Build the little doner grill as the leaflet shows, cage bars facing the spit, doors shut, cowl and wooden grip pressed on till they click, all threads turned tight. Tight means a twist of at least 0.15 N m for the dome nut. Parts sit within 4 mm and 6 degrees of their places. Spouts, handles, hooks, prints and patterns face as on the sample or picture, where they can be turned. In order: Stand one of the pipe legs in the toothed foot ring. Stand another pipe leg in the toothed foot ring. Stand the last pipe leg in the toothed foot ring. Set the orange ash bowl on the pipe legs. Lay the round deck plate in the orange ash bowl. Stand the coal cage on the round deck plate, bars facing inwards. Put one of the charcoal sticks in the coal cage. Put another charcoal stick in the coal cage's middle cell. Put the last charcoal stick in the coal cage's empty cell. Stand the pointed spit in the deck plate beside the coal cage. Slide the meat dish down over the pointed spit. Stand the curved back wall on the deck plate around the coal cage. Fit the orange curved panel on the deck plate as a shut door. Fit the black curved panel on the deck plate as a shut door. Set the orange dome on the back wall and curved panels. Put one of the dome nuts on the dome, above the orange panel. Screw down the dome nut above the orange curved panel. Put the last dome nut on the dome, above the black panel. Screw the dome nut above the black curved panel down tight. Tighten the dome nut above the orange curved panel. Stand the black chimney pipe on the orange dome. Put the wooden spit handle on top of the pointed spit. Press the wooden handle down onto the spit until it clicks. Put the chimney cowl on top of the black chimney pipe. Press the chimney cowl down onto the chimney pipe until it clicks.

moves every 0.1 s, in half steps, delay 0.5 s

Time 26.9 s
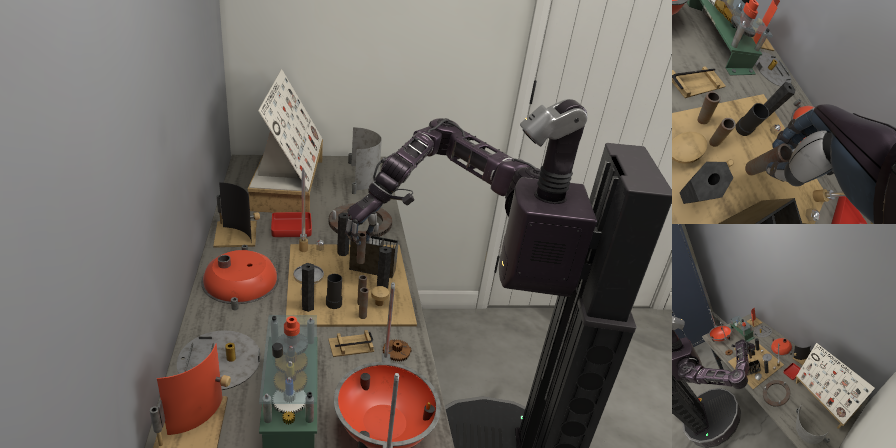C532 R522704567500600499410500457014t513524605i520551605m506551605r491536547l482535543e580662633

R480484605501510499500e534502517
R478494605501510499500e527504513
R478504602501510501500e521506510
R476514603501510501500
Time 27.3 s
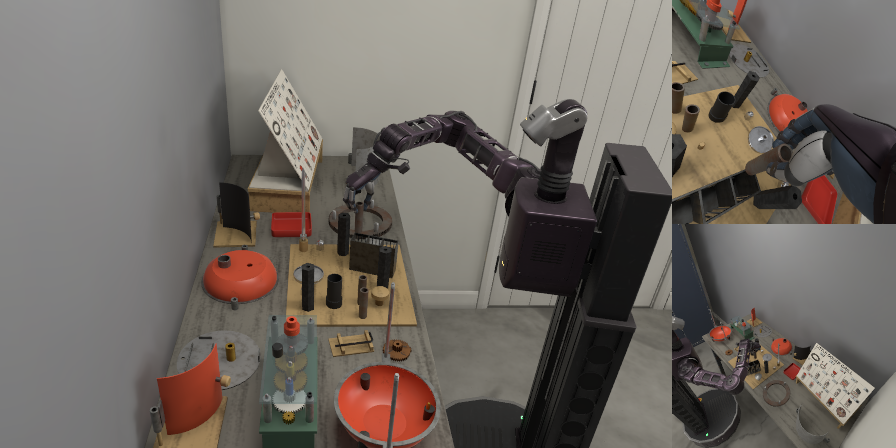C532 R520692585501600498406500466014t513524605i520551605m506551605r491536547l482535543e589659638

R476522600501508501500
R475530599500510500500
R475538596500510500500
R475548591501510501500
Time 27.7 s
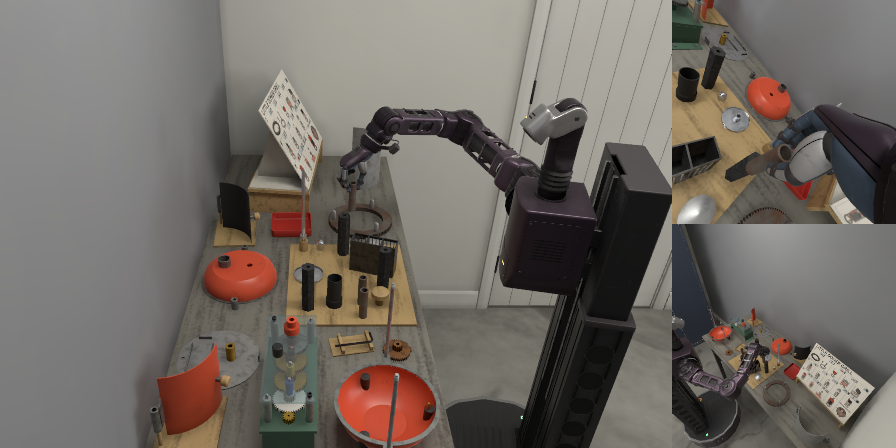C532 R516689607501600498404501473014t513524605i520551605m506551605r491536547l482535543e596659641

R476556586501512501500
R479562575501514501500
R482562561501516501500
R486556542501516501500
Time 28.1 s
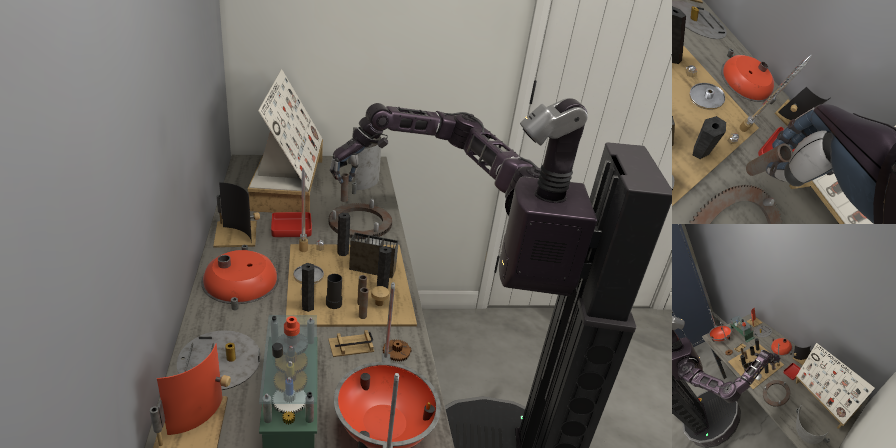C532 R510694628501600498402500479014t513524605i520551605m506551605r491536547l482535543e598662642

R493540521501514501500
R497522506501510501500e501504501
R501508499e506498503
R500500497501502501500e501498501
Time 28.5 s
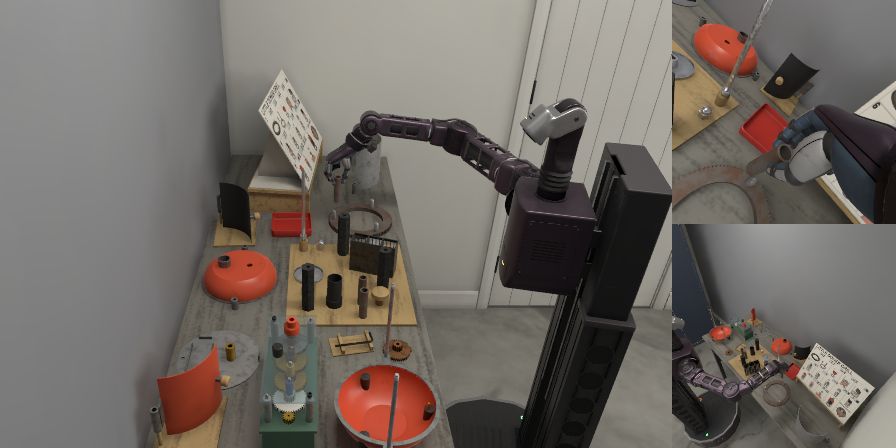C532 R506706645500600497401500488014t513524605i520551605m506551605r491536547l482535543e594667641

hold
hold
hold
R501498499
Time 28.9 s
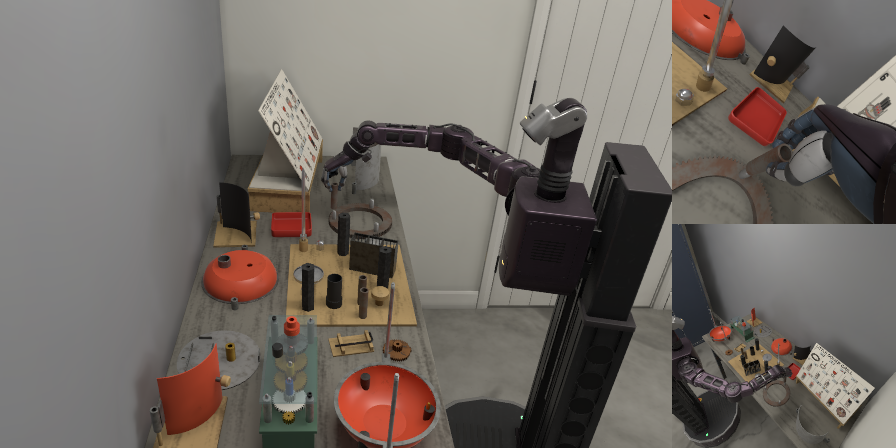C532 R504714650500600498400499496014t513524605i520551605m506551605r491536547l482535543e593670641

R501502499501500499500
R501506499501500496500
R501508499
R501506499
R503506500
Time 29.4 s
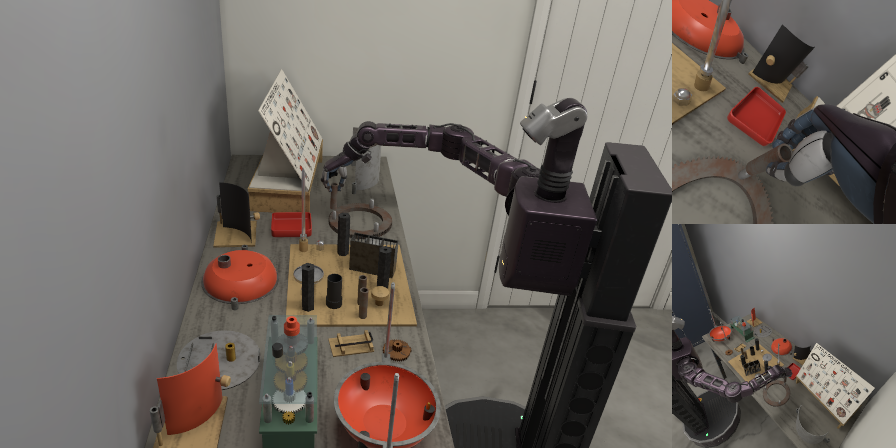C532 R504714650499600498400499497014t513524605i520551605m506551605r491536547l482535543e593670641

R501508499
R501508499
R500508497
R503506497
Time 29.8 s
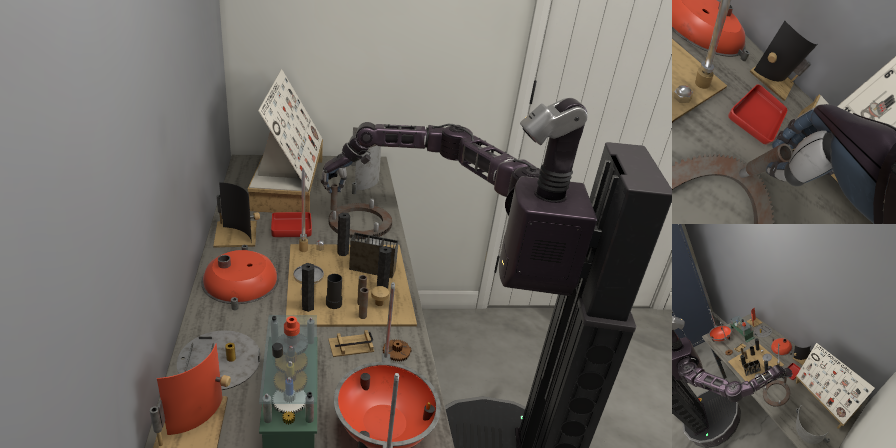C532 R504716650501600499400501497014t513524605i520551605m506551605r491536547l482535543e592670640

R503504497
hold
hold
hold
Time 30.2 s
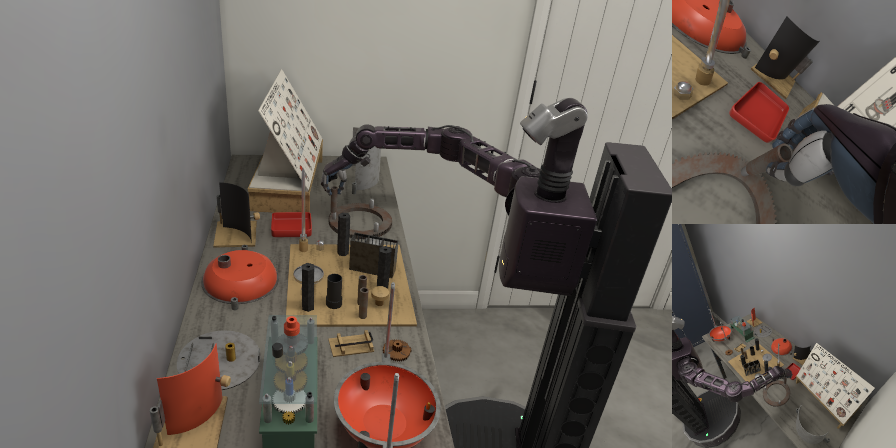C532 R504718650501600499400501497014t513524605i520551605m506551605r491536547l482535543e592671640

hold
hold
R503496497
hold
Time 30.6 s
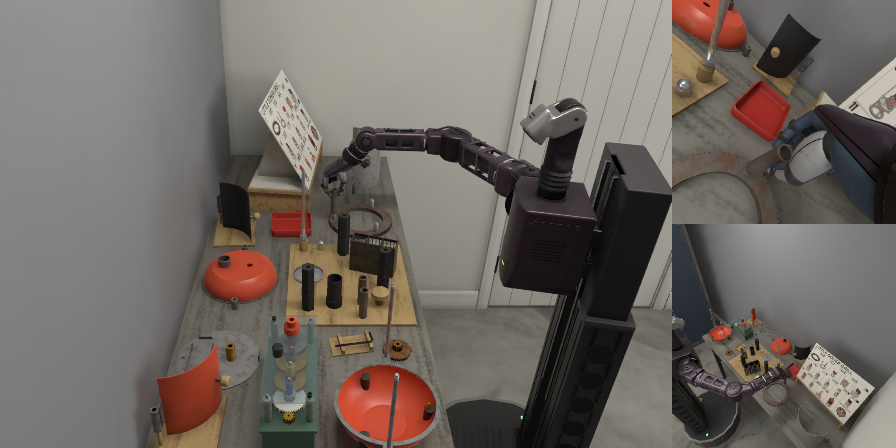C532 R504719650501600499400501497014t513524605i520551605m506551605r491536547l482535543e592672640

hold
R501496499
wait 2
R501508499
R501518499
R501522499
R501518499
R501514496
R501510496
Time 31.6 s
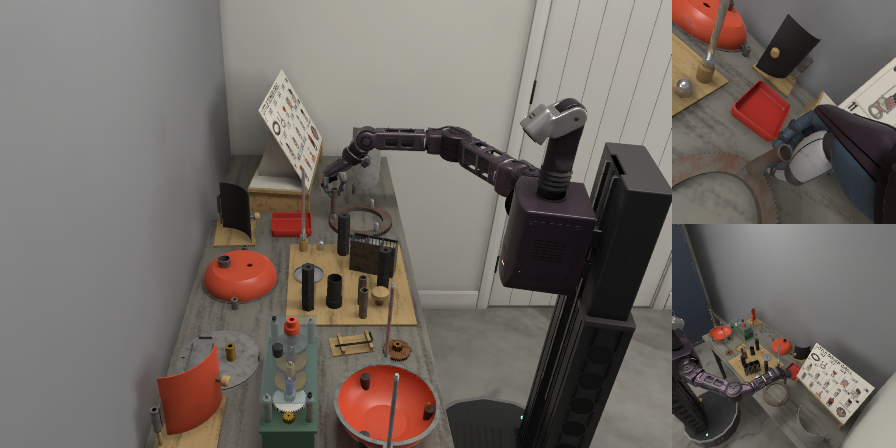C532 R504719650501600499400501497014t513524605i520551605m506551605r491536547l482535543e592672640

R501506496t502513496i499492498m499497499
R501502499
hold
hold
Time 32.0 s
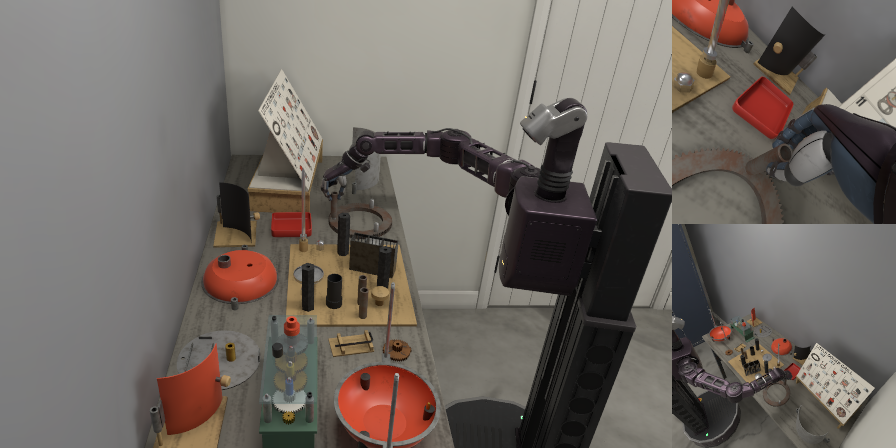C532 R504723650501600499400501497014t513524605i520551605m506551605r491536547l482535543e592674640

hold
Rt501506498i499495498m500498499
Rt500499500i500499500m501500500
Rt500498500i500502500m500502500
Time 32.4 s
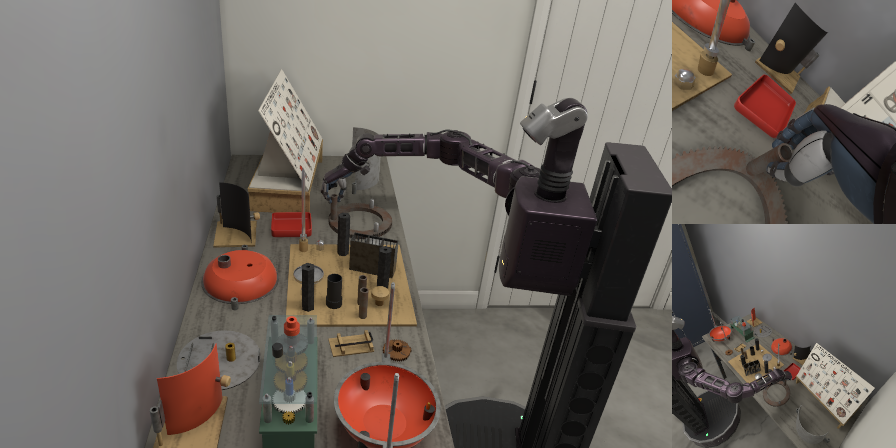C532 R504725650501600499400501497014t513525605i520552606m505551605r491536547l482535543e592674640

Rt500497500i500505500m500505500
Rt500491500i500513499m499511500r500500501l500500501
Rt500491500i499511499m500510500r501497503l500500503
Rt500495500r500498505l500499503
Rt500499500i499501500r500499503l501498505
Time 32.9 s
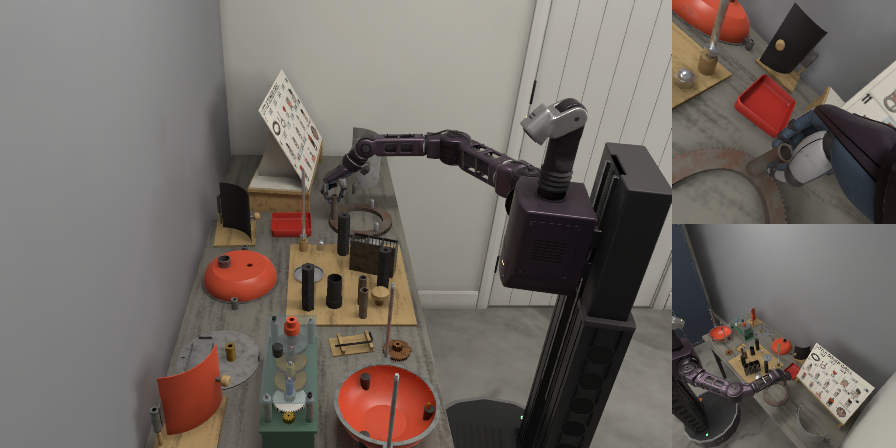C532 R504725650501600499400501497015t513523604i521552606m505551605r491536547l482535543e592674640

Rr500500502l501498503
Rr500500502l501499502
Rl500500502
R501496499r500500502
